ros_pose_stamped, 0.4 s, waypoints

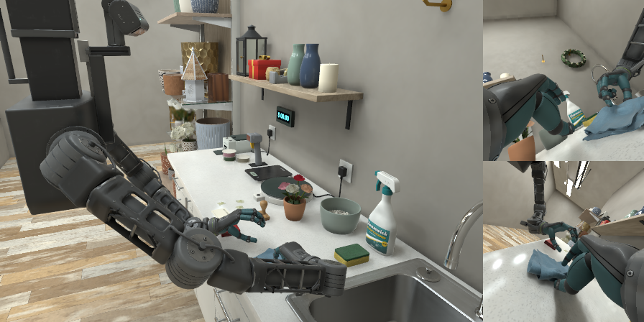R 548 -253 939, -6 59 -80, -8 80 60, 21, tips 15 22 124, 15 72 126, 7 43 73, -10 41 64. L 533 -114 982, 79 -48 -37, -32 20 -93, 52, tips 15 -13 124, 21 -81 125, 4 -81 126, -13 -81 121. Base. Camera 134 -1006 1571, 34 88 -33, 93 -36 0
right_pose: {position: {x: 0.5481, y: -0.2529, z: 0.9390}, orientation: {x: 0.046, y: -0.949, z: -0.313, w: 0.014}}
right_gripper: {position: 0.0212}
right_thumb: {thumb_x: 0.0150, thumb_y: 0.0216, thumb_z: 0.1241}
right_index: {index_x: 0.0153, index_y: 0.0722, index_z: 0.1260}
right_middle: {middle_x: 0.0065, middle_y: 0.0434, middle_z: 0.0728}
right_ring: {ring_x: -0.0104, ring_y: 0.0414, ring_z: 0.0636}
left_pose: {position: {x: 0.5329, y: -0.1135, z: 0.9822}, orientation: {x: -0.405, y: 0.723, z: -0.489, w: 0.274}}
left_gripper: {position: 0.0525}
left_thumb: {thumb_x: 0.0149, thumb_y: -0.0131, thumb_z: 0.1245}
left_index: {index_x: 0.0207, index_y: -0.0806, index_z: 0.1253}
left_middle: {middle_x: 0.0037, middle_y: -0.0805, middle_z: 0.1257}
left_ring: {ring_x: -0.0127, ring_y: -0.0811, ring_z: 0.1214}
base: {forward: 0.0000, left: 0.0000, turn_left: 0.000}

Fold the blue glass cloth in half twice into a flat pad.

right_pose: {position: {x: 0.5519, y: -0.2766, z: 0.9513}, orientation: {x: 0.046, y: -0.963, z: -0.265, w: 0.012}}
right_gripper: {position: 0.0339}
right_thumb: {thumb_x: 0.0150, thumb_y: 0.0122, thumb_z: 0.1241}
right_index: {index_x: 0.0152, index_y: 0.0782, index_z: 0.1253}
right_middle: {middle_x: 0.0065, middle_y: 0.0436, middle_z: 0.0733}
right_ring: {ring_x: -0.0104, ring_y: 0.0397, ring_z: 0.0657}
left_pose: {position: {x: 0.5329, y: -0.1133, z: 0.9824}, orientation: {x: -0.405, y: 0.723, z: -0.489, w: 0.274}}
left_gripper: {position: 0.0523}
left_thumb: {thumb_x: 0.0149, thumb_y: -0.0132, thumb_z: 0.1245}
left_index: {index_x: 0.0207, index_y: -0.0814, index_z: 0.1250}
left_middle: {middle_x: 0.0037, middle_y: -0.0807, middle_z: 0.1257}
left_ring: {ring_x: -0.0123, ring_y: -0.0804, ring_z: 0.1212}
base: {forward: 0.0000, left: 0.0002, turn_left: 0.000}
